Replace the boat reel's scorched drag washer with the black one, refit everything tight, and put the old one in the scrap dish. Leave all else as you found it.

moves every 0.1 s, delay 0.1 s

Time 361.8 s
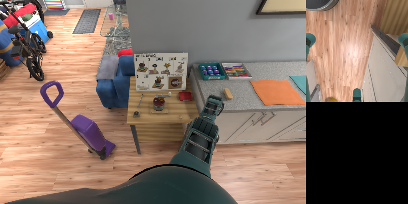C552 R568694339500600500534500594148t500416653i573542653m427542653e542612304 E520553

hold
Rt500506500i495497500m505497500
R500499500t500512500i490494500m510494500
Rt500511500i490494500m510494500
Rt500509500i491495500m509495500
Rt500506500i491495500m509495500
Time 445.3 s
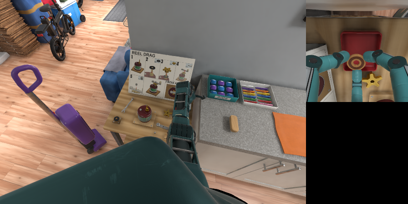C554 R547687377500600500433500426029t500476651i518511652m480511652e523622299 E566554

R497517498
R499515500
R500512500
R500506500
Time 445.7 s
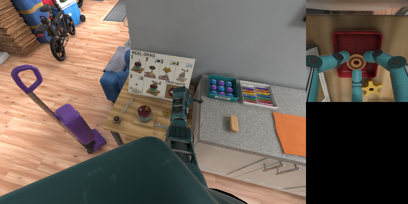C554 R546693376501600500433501426029t500476651i518511652m480511652e523622299 E566554

hold
hold
hold
hold
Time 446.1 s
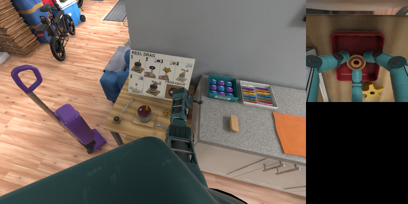C554 R546695376501600501433501426029t500476651i518511652m480511652e523621299 E566554

Rt500502499i496497498m504498498
Rt500501500i499500500m501500500
Rt500499500i501501500m499501500
Rt500498500i501501500m499501500
Rm499501500
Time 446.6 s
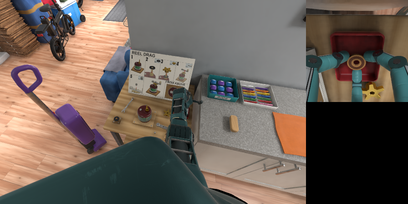C554 R546695376501600500433501426032t500475652i520512653m479512652e523621299 E566554

hold
Ri501501500
Ri503502500m499501500
Rt500500501
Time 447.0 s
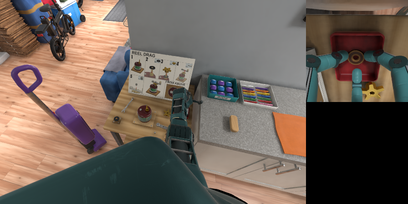C554 R546695376501600500433501426033t500474652i520512652m478513652e523621299 E566554

hold
Rt500499501
R500493500t500494500i505503500m495503500
R500482500t500493500i506503500m494504500
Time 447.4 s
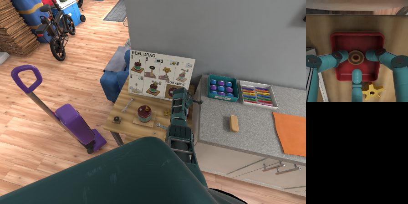C554 R546695376501600500433501426036t500473653i523513652m477513652e523621299 E566554

R500467500
R500454500
R500447499
R500444500
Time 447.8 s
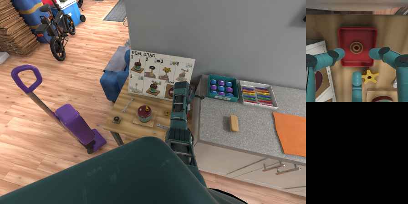C554 R546677376501600501433501426050t500467653i529516652m471517652e522624297 E566554

R492448499499499501500
R478454497499497501500
R462469494499494500500
R452485493499492500500
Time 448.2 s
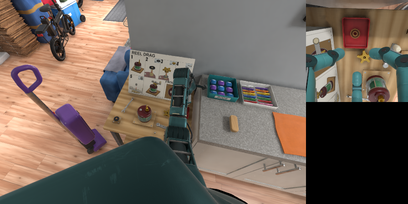C554 R540660375500600501435501424050t500467653i529517652m471517652e521622299 E566554

R445498491499492500500
R444502491500492500500
R444503491500491500500
R445502492499491501500
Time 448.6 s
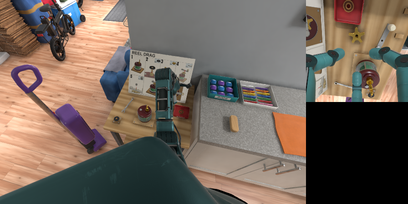C554 R516659371501600501445501416050t500467653i529517652m471517652e509627295 E566554

R445502491499491501500
R444502492500491500500
R444503491500491500500
R444502491500491500500
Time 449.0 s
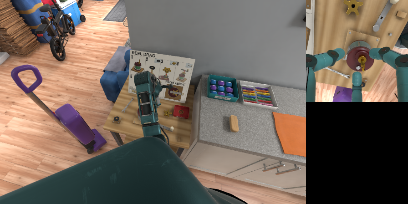C554 R496659368501600501455501411050t500467653i529517652m471517652e502628292 E566554

R444502491500492501500
R444502492500492501500
R444502492500491501500
R445502491500491500500
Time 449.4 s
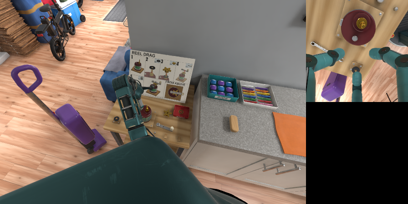C554 R473660364500600501466501406050t500467653i529517652m471517652e492627290 E566554

R445503491500491500500
R445505491500491500500
R452515493500492501500
R463531494500495501500
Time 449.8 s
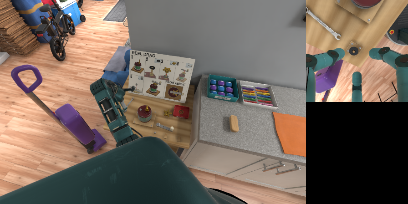C554 R448664360501600501480501402050t500467653i529517652m471517652e479623289 E566554

R478542496500497501500
R490545498
R498540500
R501531500
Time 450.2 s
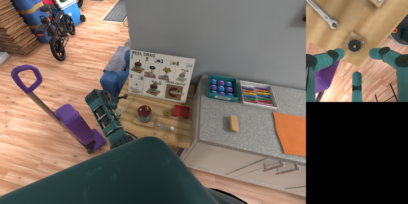C554 R442681358500600500483500402050t500467653i529517652m471517652e477623287 E566554

R501519500
R501509500
hold
hold
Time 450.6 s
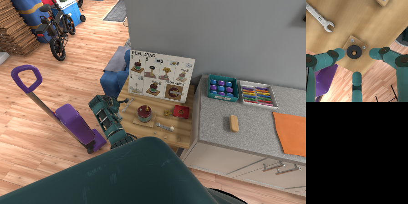C554 R442686359500600500482500402050t500467653i529517652m471517652e477623287 E566554

hold
R499510503
R498520505
R499522504
R499518502500500500500
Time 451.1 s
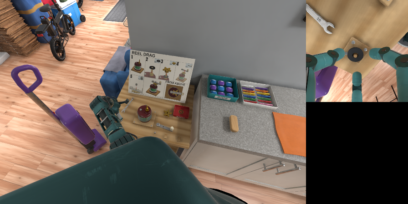C554 R442691360500600500482500402050t500467653i529517652m471517652e476621290 E566554

R500511500
hold
hold
hold
